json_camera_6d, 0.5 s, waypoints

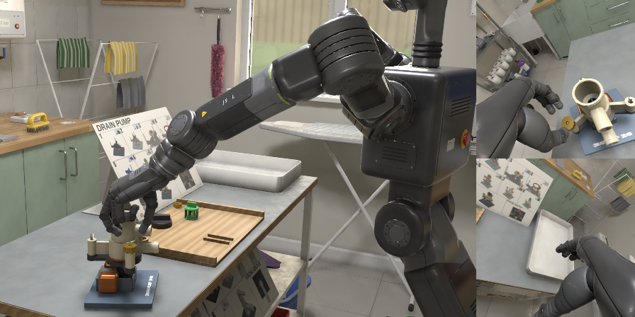R 229 -215 1675, -4 97 23, -79 -17 59, 96, tips 15 -12 123, 21 106 124, 4 106 125, -13 107 122, -28 104 102. L -203 130 1035, -9 93 36, 99 4 16, 30, tips 15 -24 124, 24 -69 126, 6 -69 125, -10 -40 66, -22 -39 59. Base. Camera 539, 4 -97 -23
{"right": {"position": [0.229, -0.215, 1.675], "rotation": [-0.613, 0.161, -0.774, -0.790, -0.171, 0.589], "gripper": 0.096, "thumb": [0.015, -0.012, 0.123], "index": [0.021, 0.106, 0.124], "middle": [0.004, 0.106, 0.125], "ring": [-0.013, 0.107, 0.122], "little": [-0.028, 0.104, 0.102]}, "left": {"position": [-0.203, 0.130, 1.035], "rotation": [-0.139, -0.365, 0.920, 0.986, 0.036, 0.163], "gripper": 0.030, "thumb": [0.015, -0.024, 0.124], "index": [0.024, -0.069, 0.126], "middle": [0.006, -0.069, 0.125], "ring": [-0.010, -0.040, 0.066], "little": [-0.022, -0.039, 0.059]}, "base": [0.000, 0.000, 0.000]}

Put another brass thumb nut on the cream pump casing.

{"right": {"position": [0.230, -0.215, 1.675], "rotation": [-0.613, 0.160, -0.774, -0.790, -0.170, 0.590], "gripper": 0.096, "thumb": [0.015, -0.012, 0.123], "index": [0.021, 0.106, 0.124], "middle": [0.004, 0.106, 0.125], "ring": [-0.013, 0.107, 0.122], "little": [-0.028, 0.104, 0.102]}, "left": {"position": [-0.196, 0.069, 1.054], "rotation": [-0.116, -0.357, 0.927, 0.989, 0.043, 0.140], "gripper": 0.030, "thumb": [0.015, -0.025, 0.124], "index": [0.025, -0.069, 0.126], "middle": [0.005, -0.070, 0.125], "ring": [-0.010, -0.040, 0.066], "little": [-0.022, -0.039, 0.060]}, "base": [0.000, 0.000, 0.000]}
